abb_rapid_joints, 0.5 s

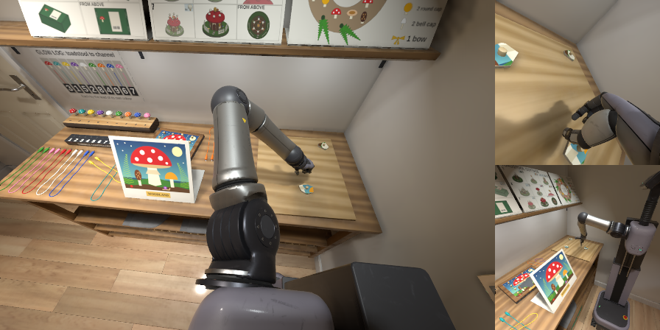R joints 138 66 -91 110 142 -14 -72, -149 -533 66, 0 0 -100, -90 -44 0, 9, tips 12 24 104, 13 55 105, 6 37 62, -8 34 55. Torso joints 837. Base. Head -85 52. Camera 56 -77 682, 5 -61 -79, -100 -9 0
MoveAbsJ [137.9,65.7,-90.6,109.6,141.8,-13.5,-71.8], vmax, fine, tool0;
g_MoveTo 9.2;
Set_thumb [12.4,23.9,104.1];
Set_index [12.6,54.5,105.1];
Set_middle [5.6,36.9,62.3];
Set_ring [-8.3,33.7,55.2];
Set_torso [836.8];
Set_base [0.0,0.0,0.0];
Set_head [-85.0,52.1];

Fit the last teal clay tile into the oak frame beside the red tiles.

MoveAbsJ [125.8,72.4,-83.9,116.3,151.4,-29.9,-82.7], vmax, fine, tool0;
g_MoveTo 8.6;
Set_thumb [12.3,24.0,104.1];
Set_index [12.5,55.1,105.0];
Set_middle [5.6,37.0,62.4];
Set_ring [-8.0,33.7,54.5];
Set_base [0.1,0.0,0.0];
